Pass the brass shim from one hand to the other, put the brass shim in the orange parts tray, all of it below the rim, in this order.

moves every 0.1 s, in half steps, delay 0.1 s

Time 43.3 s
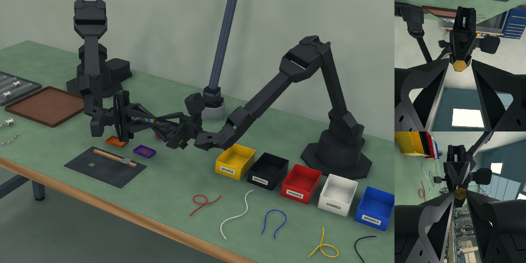C529 R482661552592487463487401502017 L476657546411496546454510412035

hold
L494478500497500505496
hold
L494480500497500505496
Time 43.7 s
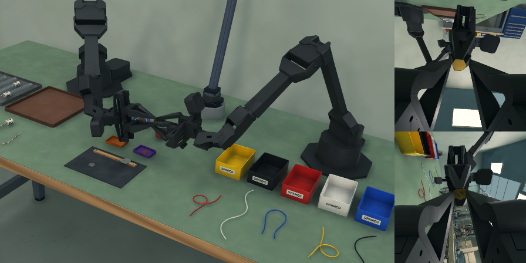C529 R482661552592487462487401502017 L476657546411496546454510412023

hold
L496480499497500505496
hold
L497482497499500504496
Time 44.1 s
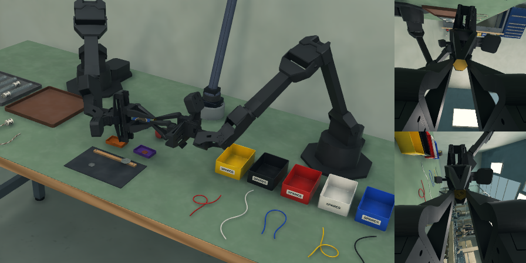C529 R482661552592487462487401503017 L476657547412496546453509412020

hold
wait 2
R503480497493500498515
hold
hold
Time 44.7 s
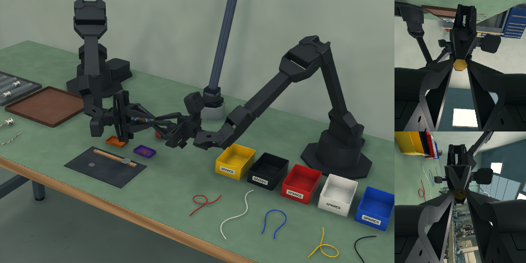C529 R482661552592487462487401503031 L476657547412496546453510412020

hold
R494482502
R475486508
R445490519496500501507 L492488502496500499500
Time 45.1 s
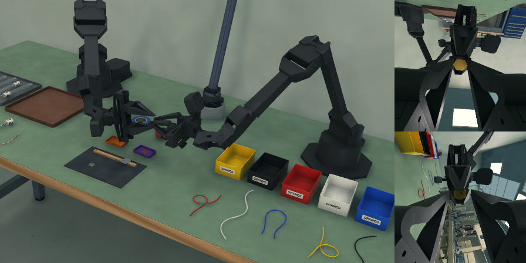C529 R481661553592486463487401503033 L476657547412496546453510412020

R410490532500502508500 L483502514493500490500
R384478545503504518507 L468520531487500477500
R374458554508504531500 L453536552478500463500
R377452562511504543505 L442548569473502454500
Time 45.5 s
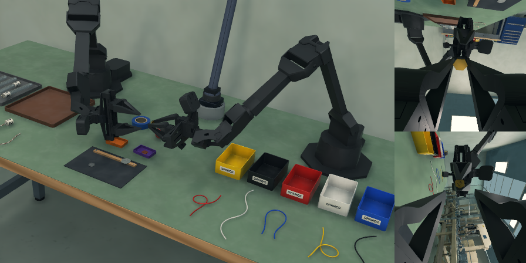C529 R463663560592499461498400496048 L472664551412514546455512411020

R382456566516504552500 L438554576469502447500
R384460570515504554504 L438558576468502445500
R385466569515504556500 L437564572466502446500
R384470570515504556505 L435564568465504448500
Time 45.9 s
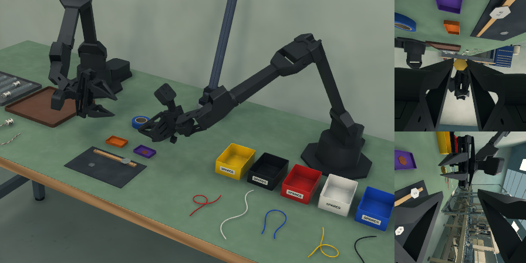C529 R447660569588526461522404485053 L464675563422544544458516410020

R381474569518504557500 L437560566463506449500
R379476569518504557504 L441554560464506453500
R377476568518504557500 L449546552465506456500
R384472564515502554503 L458536540470506465500
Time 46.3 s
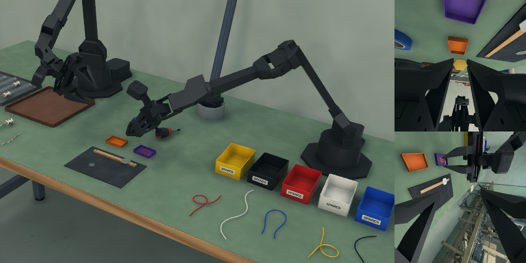C529 R428659580575557465549418470062 L455687574441572537462515409020

R394468556513500548500 L467524529475504474500
R411468545509500541500 L474510517483504484500
R431470534506500532500
R452472521501500523500 L488484502494502500500
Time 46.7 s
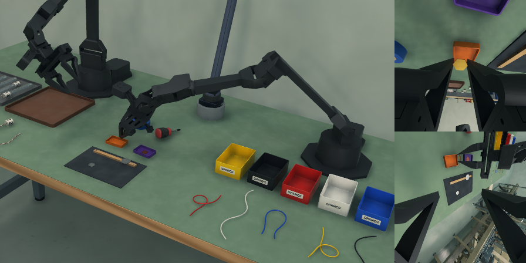C529 R413658589560575472565434463065 L451693578453583530462512408020

hold
R486474502494500508500 L491478499
hold
R496474495
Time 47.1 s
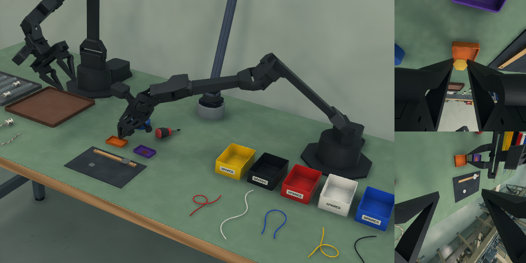C529 R410658591556579474569438462065 L451693578454584529462510408020

L486482502
L475488501
L471494501499498504500
L471498503
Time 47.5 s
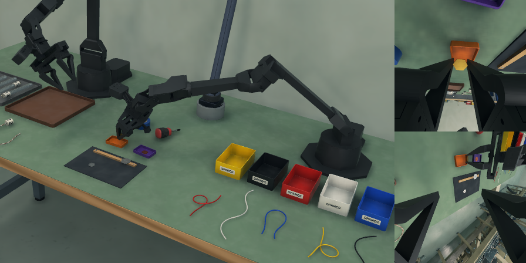C529 R410658590556579473569438462065 L449694578454584528462510408020

L476496503
L480494504
L485488505
L489484504
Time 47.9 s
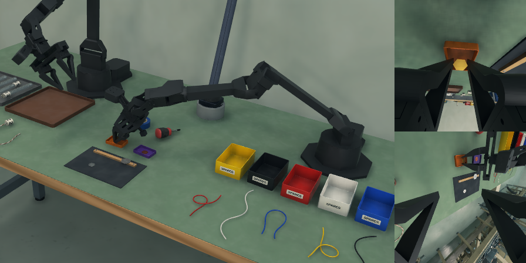C529 R410658590556579473569438462065 L447697578453584528463510408020

hold
hold
L492480502501502504510
L492480502501502504505
hold
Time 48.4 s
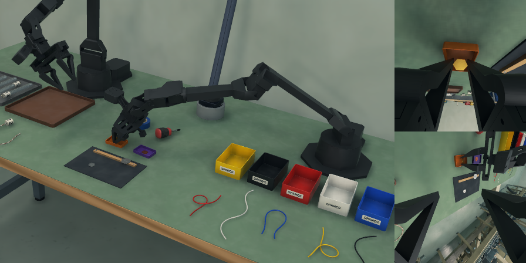C529 R410658590556579473569438462065 L447697578453584528463510408025

L494480502499500504500
L494478502
L492466500
L492452500
L492428500
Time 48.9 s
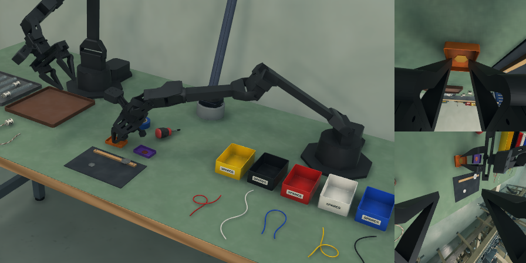C529 R410658590556579473569438462065 L447697578454584528463511408025

L494404500500500506503
L506378500
L521354502500500508516
L542336500
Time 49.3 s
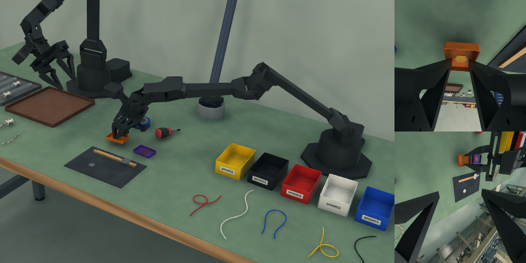C529 R410658590556579473569438462065 L449690578456585528463512408025

L562340497499500511532
L578356494499500511500
L582368493499500511540
L574386496
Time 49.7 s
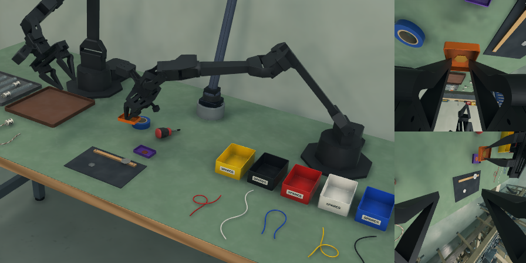C529 R410657590556579473569438462065 L462671578456585528462511408025

L560402496
L537424499
hold
L506452498
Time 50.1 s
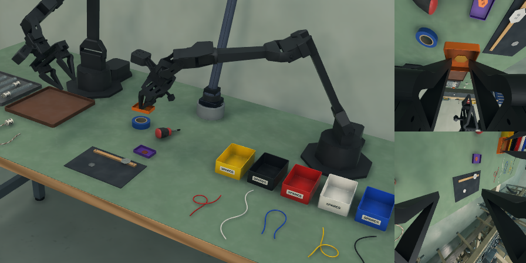C529 R410657590556579473569438462065 L468666578456585528462511408025

hold
hold
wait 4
L487464498
L474476498
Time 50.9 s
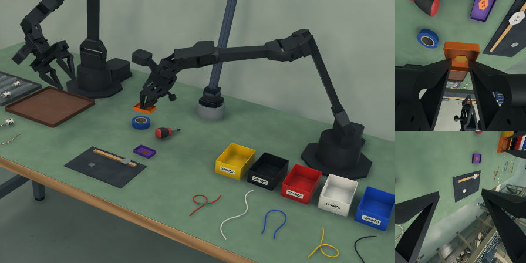C529 R410657590556579473569438462065 L468666578456585528463511408026

L456496499
L439524500
L431542501
L429548501
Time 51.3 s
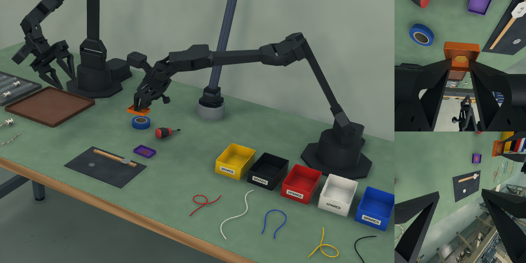C529 R410657590556579473569438462065 L461671577454584528463510408026

L436552503
L444558503
L451564503
L453564504
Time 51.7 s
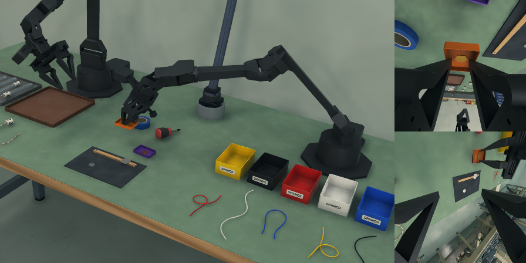C529 R410657590556579473569438462065 L453684577455585528463511408026

L459550504
L466532504
L472514505500500508500
L476504505
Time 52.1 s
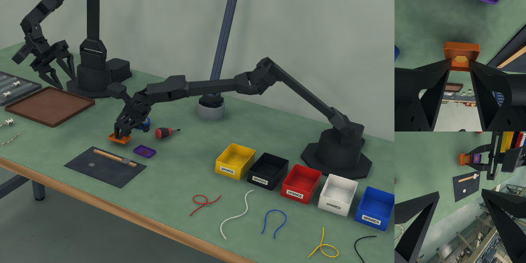C529 R410657590556579473569438462065 L449695577455585528463511408026

L478496505
L480490504
L482484503
hold
